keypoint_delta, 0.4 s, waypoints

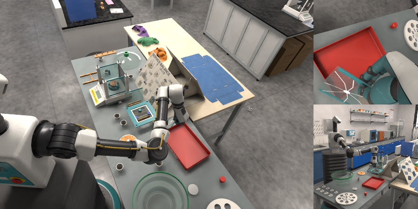R 167 916 661, -33 93 17, 78 37 -51, 0, tips 15 39 124, 24 50 126, 6 51 125, -10 43 56, -22 42 51. Base. Camera 1123, 5 76 64, 100 -6 0

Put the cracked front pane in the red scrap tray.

R556524453529494550518496540t505545470i491472483m498480487r500500500l500500500 B500500500
